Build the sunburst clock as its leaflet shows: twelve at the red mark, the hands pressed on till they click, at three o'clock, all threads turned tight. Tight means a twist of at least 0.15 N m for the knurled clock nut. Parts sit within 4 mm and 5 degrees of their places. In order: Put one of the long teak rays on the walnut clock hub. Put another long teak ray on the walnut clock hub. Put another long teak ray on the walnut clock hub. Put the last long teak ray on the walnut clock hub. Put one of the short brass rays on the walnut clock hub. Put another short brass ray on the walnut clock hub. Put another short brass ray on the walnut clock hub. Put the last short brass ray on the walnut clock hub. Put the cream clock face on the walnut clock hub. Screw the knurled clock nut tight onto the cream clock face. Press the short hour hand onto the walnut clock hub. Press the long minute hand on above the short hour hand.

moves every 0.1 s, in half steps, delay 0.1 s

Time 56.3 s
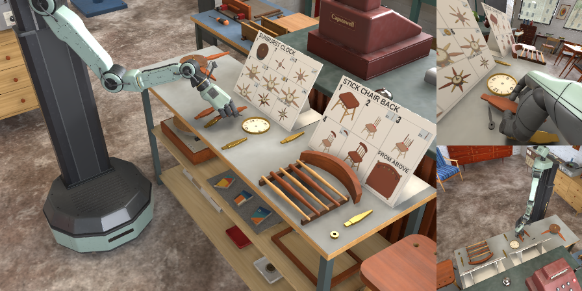C537 R503774666537591521552498415014t523533629i523578631m508554575r487552567e379739693

hold
R493496505
R472484531
R449470559
R435462571t500506497i501492497r500500501
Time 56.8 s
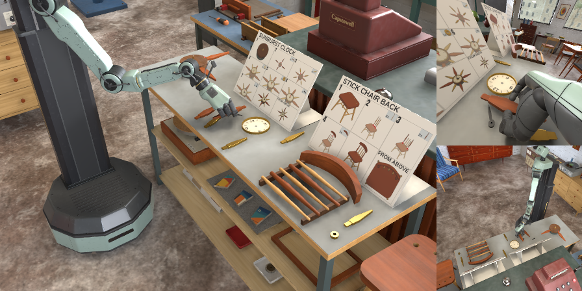C537 R500773668537591521552498415014t523533629i523578631m508554575r487552567e377741694

R433462575t501508497i502491496
R433468575t500509496i502489495m500500501
R433474573t500511496i502488495
R433480575t501512495i502486494
R433486577t502514494i503485493
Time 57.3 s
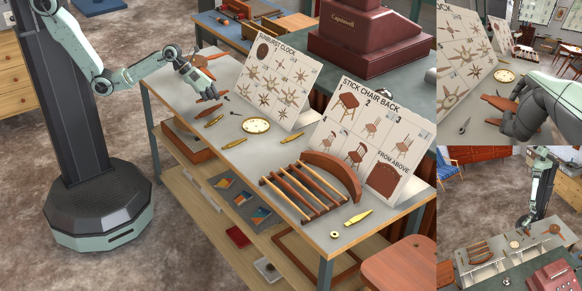C537 R480763690538590520551498414013t522533629i523578631m508554576r487552568e359749703

R431492579
R429496578t501514494
R431498577
R431500577
R429502578
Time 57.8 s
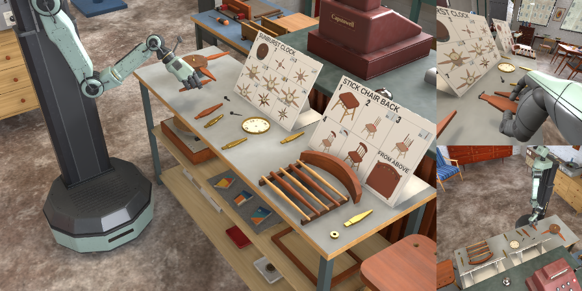C537 R463761708538590520551497414013t522533629i524577631m508554576r487552568e348752706

R429504578
R431506579
R431508579
R431512577
R431514577
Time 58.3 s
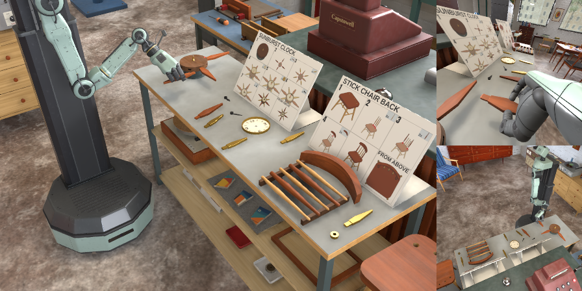C537 R443762729538590520551497414013t522533629i524577631m508554576r487552568e336754707

R431516577
R433518577
R444520570
R461520560502498502500
R489514545
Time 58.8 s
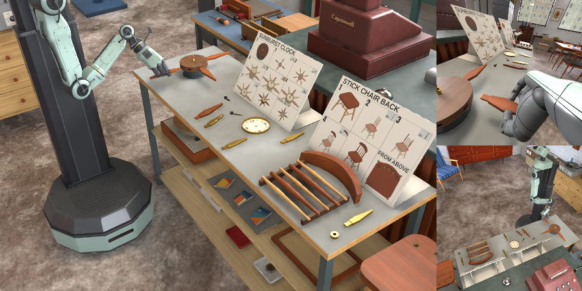C537 R425767751538590520551497414013t522533629i524577631m508554576r487552568e331754707

R511510527
R515506514t501512495i502487494m500500499
R507504505t501507497i501491496r500500499
Rt501505498i501493497
R500500500
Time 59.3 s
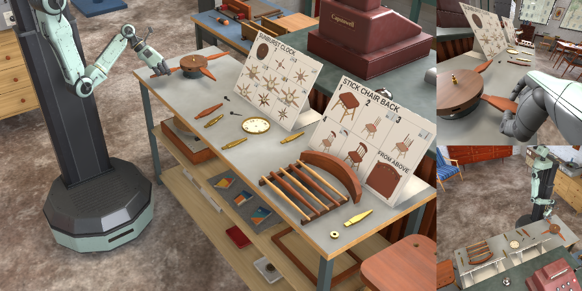C537 R426769756537591521552498415013t522533629i523577631m508554575r487552567e333754710

hold
hold
hold
hold
R500500502
R504500502
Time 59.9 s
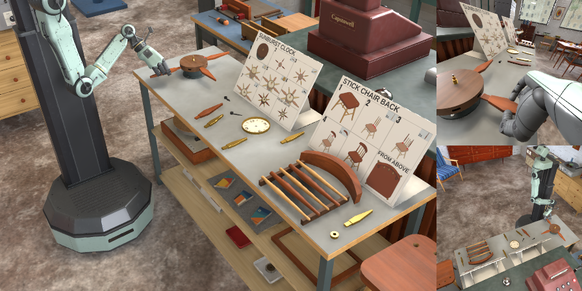C537 R426769757537590521552499415014t523533629i523578631m508554575r487552567e333754710

R506500503
R506500503
R504500502500498500500
R504498502
R504498502
